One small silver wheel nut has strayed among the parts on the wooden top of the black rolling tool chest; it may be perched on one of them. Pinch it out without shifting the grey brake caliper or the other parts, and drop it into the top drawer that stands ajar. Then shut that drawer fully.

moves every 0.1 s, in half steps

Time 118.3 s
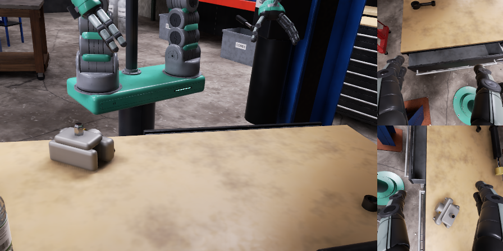C525 R453553474558581492528471408126t500425646i512574647m488574647e391478537 L576557561509572431400504492126t500575645i512426647m488426647e541483660

hold
R498500498502504500500t500505500i500495500m500495500
R495504495505510503500
R492508490509518506500
R489510485511526506500t500504500i500496500m500496500
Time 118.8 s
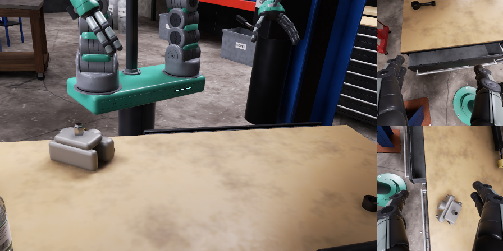C525 R452554473555583490519476405121t500430646i512568647m488568647e393477536 L576557561509572431400504492126t500575645i512426647m488426647e541483660

R487512483513530507500i500496500m500496500
R488512481513532507500t500503500i500496500m500496500
R488512481513534507500t500503500i500496500m500496500
R488512481513534507500t500503500i500496500m500496500
R488514481511534506500t500506500i500496500m500496500
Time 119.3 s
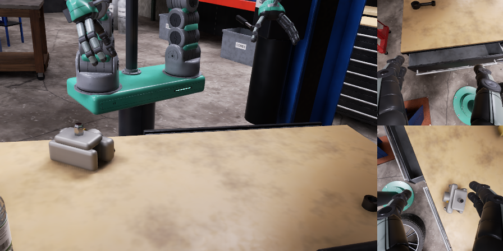C525 R448558468546588486490489401109t500436646i512562647m488562647e401474536 L576557561509572431400504492126t500575645i512426647m488426647e541483660

R488514481511534506500t500503500i500496500m500496500
R488512481511534506500t500507500i500496500m500496500
R486512481509534506500t500502500i500496500m500496500
R486512481507536506500t500507500i500496500m500496500
R487512483507536506500t500502500i500496500m500496500
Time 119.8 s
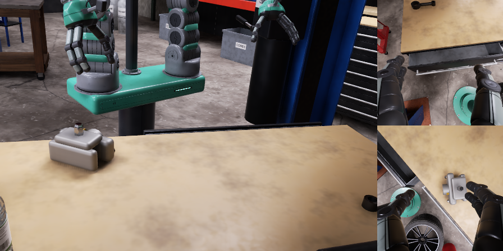C525 R444561462536591481459497409096t500443646i512556647m488556647e411473534 L576557561509572431400504492126t500575645i512426647m488426647e541483660

R487512483507534504500t500507500i500496500m500496500
R487514483507534504500t500507500i500496500m500496500
R487514483507536506500t500508500i500496500m500496500
R489512483505536505500t500506500i500496500m500496500
R491512486504536503500t500506500i500496500m500496500
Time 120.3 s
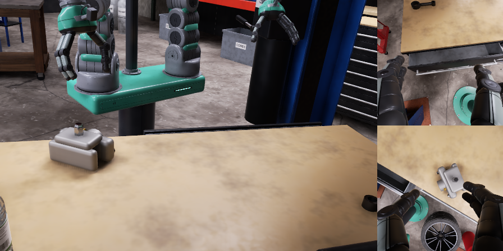C525 R441565458525594477431500427081t500452646i512550647m488550647e420474532 L576557561509572431400504492126t500575645i512426647m488426647e541483660

R492512488504536503500i500495500m500495500
R492512488504536503500t500505500i500491500m500491500
R495512487502536502500t500499500i500497500m500497500
R494512489502536502500t500508499i500491500m500491500
R494514489502536502500t500499500i500497500m500497500
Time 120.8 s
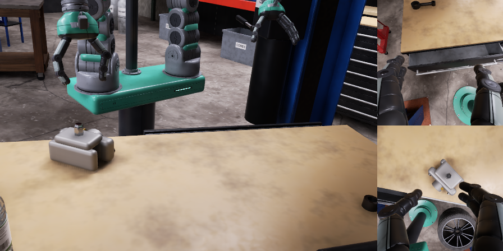C525 R439568454514595472411500455066t500459646i512542647m488542647e431476531 L576557561509572431400504492126t500575645i512426647m488426647e541483660

R495518487500536502500t500503500i500495500m500495500
R493524484500536502500t500504500i500495500m500495500
R491534482500532502500t500505500
R494544478500524502500t500505500i500495500m500495500
R497548477500516500500t500504499i500497499m500497499
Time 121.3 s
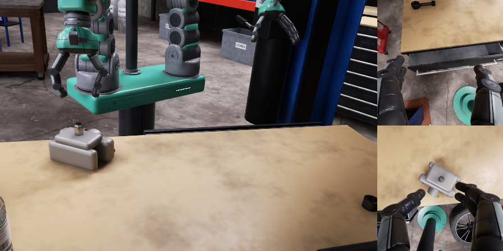C525 R437577449505595470402499481055t500463646i512536647m488536647e440482527 L576557561509572431400504492126t500575645i512426647m488426647e541483660

R498544481t500513497i500490498m500490498
R500530492t500502500i500498500m500498500
R500512498t500508499i500493500m500493500
R500502500t500495501i500503501m500503501
hold
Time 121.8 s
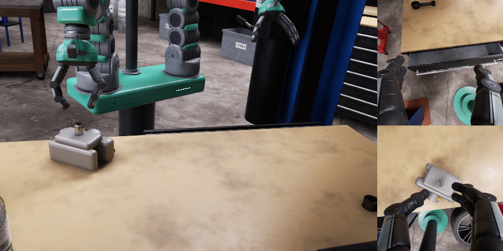C525 R437583447505595470401499483044t500469645i512530646m488530646e440485523 L576557561509572431400504492126t500575645i512426647m488426647e541483660

Rt500495501
Rt500500501i500499500m500499500
R501512496t500502500
R502532490498500502500t500507499i500494499m500494499
R501544486t500504500i500496500m500496500
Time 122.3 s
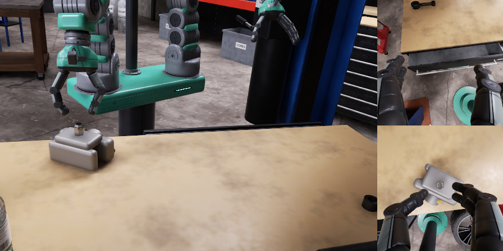C525 R437587446504595469401499483042t500470645i512529646m488529646e440487521 L576557561509572431400504492126t500575645i512426647m488426647e541483660

R503544486t500504499
R502538488t500501500m500498500
R502532490t500501500i500499500m500499500
R501520494t500506499i500496499m500496499
Rt500502500i500497500m500498500
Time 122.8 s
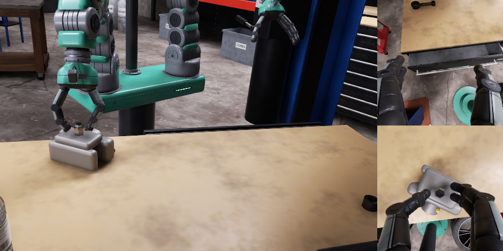C525 R437595443504595469401499483034t500475645i512526646m488526646e440491516 L576557561509572431400504492126t500575645i512426647m488426647e541483660

Rt500503500i500497500m500497500
Rt500506499i500494499m500494499
Rt500503500i500496500m500496500
Rt500503501i500496501m500496501
Rt500502501i500497501m500497501
Rt500503500i500496500m500496500
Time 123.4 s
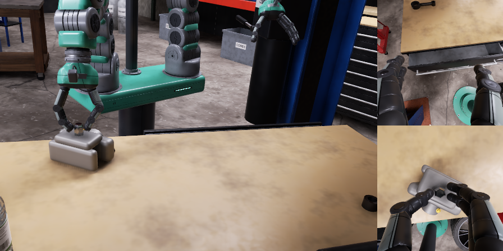C525 R437595443504595469401499483023t500480645i512520647m488520647e440491516 L576557561509572431400504492126t500575645i512426647m488426647e541483660

Rt500505500i500494500m500495500
Ri500495500m500495500
Rt500504500i500495500m500495500
Rt500499500i500499500m500495500
Rt500502499i500497499m500498499
Rt500508497i500494498m500495498
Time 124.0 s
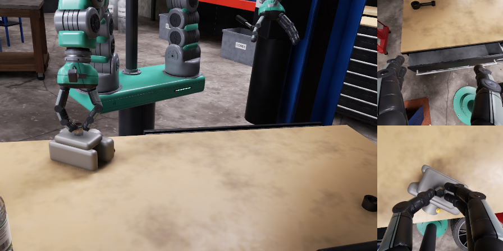C525 R437595443504595469401499483015t500482646i512515647m488514647e440491516 L576557561509572431400504492126t500575645i512426647m488426647e541483660

Rt500513496i500491497m500493497
R500500498t500510497i500493498m500495498
Ri500492497m500494498
R500500500
hold
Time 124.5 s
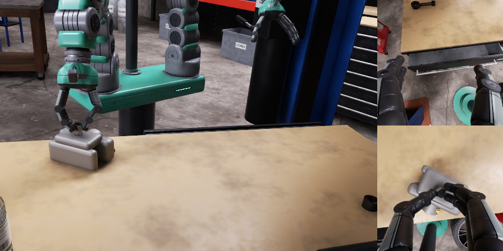C525 R437595443504595469401499483012t500485645i512514647m488514646e440491516 L576557561509572431400504492126t500575645i512426647m488426647e541483660

Ri500492497
R500496502t500509497m500493498
R499480506t500509496
R501462515i500491497m500493497
R511454527500498500500t500510496
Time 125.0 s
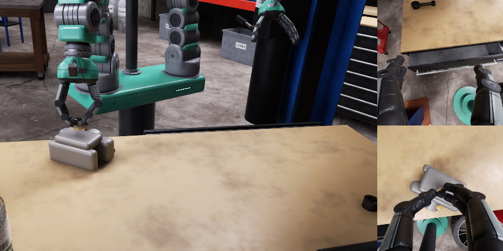C525 R437591445504595469402499483011t500485645i512514647m488514646e441489519 L576557561509572431400504492126t500575645i512426647m488426647e541483660

R527456536t500510496i500490496m500492497
R549470549t500511495m500491497
R569484563502498498500
R578496569502496498500
R582504570
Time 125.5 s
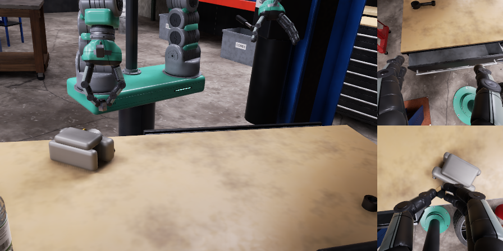C525 R451584459505595468402499481011t500486645i512514646m488513646e450485535 L576557561509572431400504492126t500575645i512426647m488426647e541483660

R584508570502498500500
R582514570
R580524569502496498500
R578530569
R578532567502496498500
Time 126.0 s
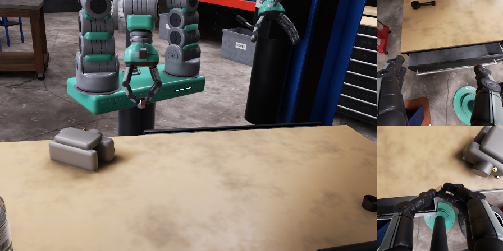C525 R473589478506595469402499479011t500486645i512514646m488513646e465489553 L576557561509572431400504492126t500575645i512426647m488426647e541483660

R577534565
R577536565502498500500e550532555
R577536565502498500500e550534555
R577534565502496498500e544532554
R576534567e541530551
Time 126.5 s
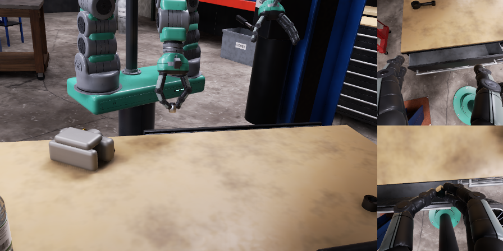C525 R494599496507595469403499476011t500486645i512514646m488513646e478498569 L576557561509572431400504492126t500575645i512426647m488426647e541483660

R577536565
R572540558500496498500
R561550543
R546562524
R528570504
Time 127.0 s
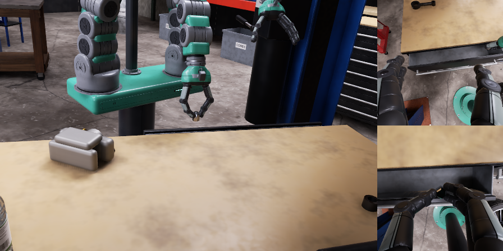C525 R512612508508595470403500474011t500486645i512514646m488513646e489507577 L576557561509572431400504492126t500575645i512426647m488426647e541483660

R515570489
R506574479
R505574476
R505572476
R505568476
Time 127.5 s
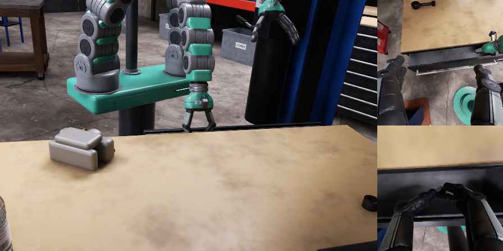C525 R515632504508595470403500474011t500486645i512514646m488513646e497516563 L576557561509572431400504492126t500575645i512426647m488426647e541483660

R504556480
R503540484t500507497i500493497m500494497
R502520492t500502499i500498499m500498499
Rt500499500i500501500m500501500
R500500498500500500500t500499500i500502500m500502500
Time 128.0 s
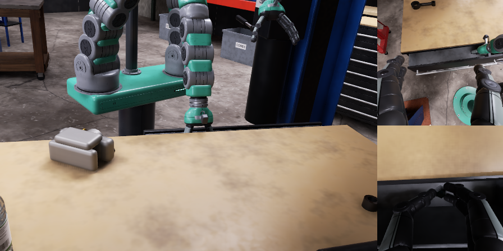C525 R516641501508595470403500474013t500484645i512515646m488514646e500521555 L576557561509572431400504492126t500575645i512426647m488426647e541483660

Rt500498500i500502500m500502500
Rt500498500i500503500m500502500
Rt500494500i500506500m500506500
Rm500506500
hold
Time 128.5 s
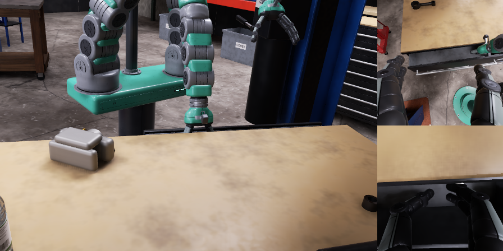C525 R516641501508595470403500474024t500479645i512520647m488520646e501522555 L576557561509572431400504492126t500575645i512426647m488426647e541483660

hold
hold
hold
hold
hold
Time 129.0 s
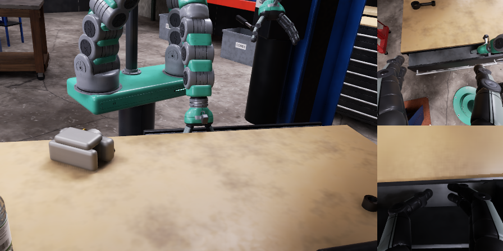C525 R516641501508595470403500474027t500477645i512522647m488522646e501522555 L576557561509572431400504492126t500575645i512426647m488426647e541483660

hold
hold
R496480507
R495456513
R496434520
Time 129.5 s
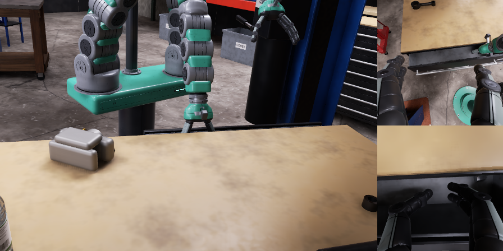C525 R515636502508595470403500474027t500477645i512522647m488522646e499519558 L576557561509572431400504492126t500575645i512426647m488426647e541483660

R495422525
R494418529
R490422537
R487444552498500502500
R484468570494500501500
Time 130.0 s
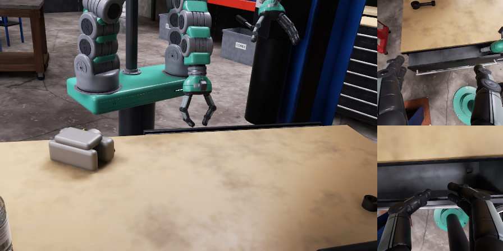C525 R513617512509595469403501474028t500477645i512522647m488522646e490509578 L576557561509572431400504492126t500575645i512426647m488426647e541483660

R480492580492502500500
R478512577494502501500
R486536556496500501500
R489558532
R498566510
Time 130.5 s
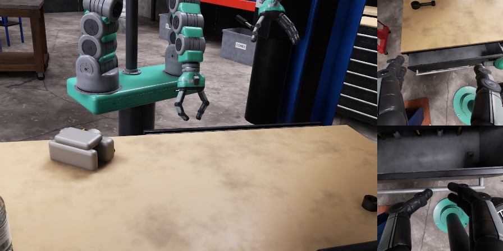C525 R508623528510593464403500474028t500477645i512522647m488522646e487511593 L576557561509572431400504492126t500575645i512426647m488426647e541483660

R501566494500500500500
R506548473
R509524455
R513508448
R516500440
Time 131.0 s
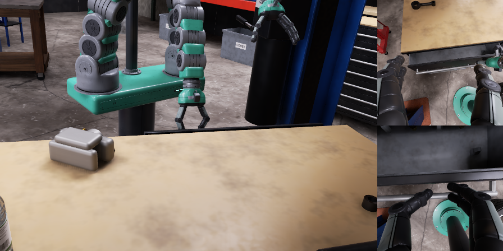C525 R510633520509593464403499475027t500477645i512521646m488522646e494515578 L576557561509572431400504492126t500575645i512426647m488426647e541483660

R519500439
R516500440i500501501
R513500446
R512498449
R510498461
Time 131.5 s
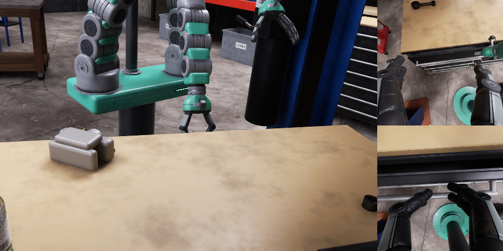C525 R514633506509593464403500475027t500477645i512521647m488522646e498517567 L576557561509572431400504492126t500575645i512426647m488426647e541483660

R506500471
R505500476
R504500478
R505500487i500502500
Ri500501500
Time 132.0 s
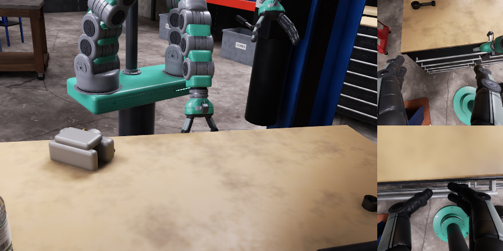C525 R516633500509593464403500474028t500477645i512522647m488522646e499518562 L576557561509572431400504492126t500575645i512426647m488426647e541483660

hold
hold
R497494514t500497500i500503500m500503500
R492488531t500496500i500504500
R488476549502500500500t500494500i500505500m500505500
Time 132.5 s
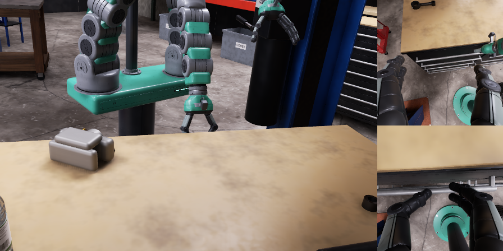C525 R515631504510593464403501474033t500474645i512525647m488524646e497517565 L576557561509572431400504492126t500575645i512426647m488426647e541483660

R484462560t500497500i500502500m500503500
R484442558504500503500t500495500i500505500m500505500
R488430551t500497500i500503500
R490428541504502503500t500494500i500506500m500506500
R491430533t500497500i500503500m500503500
